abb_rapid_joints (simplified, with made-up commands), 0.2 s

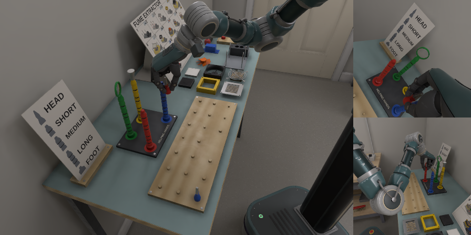R joints 1 37 3 123 20 -88 33, 466 -312 1011, 0 -1 -100, 94 -33 0, 8, tips 14 35 124, 23 57 126, 6 58 125, -10 43 56, -22 41 51. Torso joints 840. Base. Camera 639 293 1487, -22 -69 -69, -93 36 -7
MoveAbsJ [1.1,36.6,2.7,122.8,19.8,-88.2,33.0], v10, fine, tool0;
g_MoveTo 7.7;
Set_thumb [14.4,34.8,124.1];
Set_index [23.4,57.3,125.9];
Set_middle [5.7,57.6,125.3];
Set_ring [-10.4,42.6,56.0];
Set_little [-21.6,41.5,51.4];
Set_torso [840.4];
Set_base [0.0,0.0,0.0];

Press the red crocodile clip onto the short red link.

MoveAbsJ [12.8,33.0,-5.8,115.6,16.0,-90.4,33.8], v300, fine, tool0;
g_MoveTo 0.0;
Set_thumb [17.6,52.6,118.0];
Set_index [21.8,47.1,122.2];
Set_middle [5.7,49.6,121.6];
Set_ring [-10.5,42.3,56.1];
Set_little [-21.0,41.0,51.7];
Set_base [0.1,0.0,0.0];
